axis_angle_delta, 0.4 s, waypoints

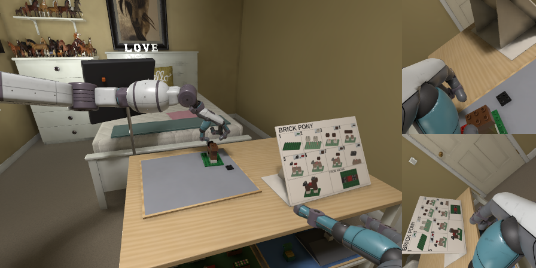R 670 -532 253, 52 82 -24, 76 -57 -31, 119, tips 21 -14 152, 30 130 154, 6 130 155. L 922 40 131, 1 -1 -100, -88 47 -1, 27, tips 24 -25 133, 25 -92 135, 8 -53 88. Base. Camera 303 -574 541, 60 69 -40, 75 -66 0

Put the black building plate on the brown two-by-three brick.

right position: 0.0 -0.1 -0.1; thumb: 0.0 0.0 0.0; middle: 0.0 0.0 0.0
left position: 0.5 -6.7 -3.4; rotation: -0.17 -0.44 0.89 4.3; gripper: 2.8; thumb: 0.0 0.1 0.0; index: 0.0 -0.1 0.0; middle: 0.0 -0.1 0.4
base: 0.0 0.0 0.0
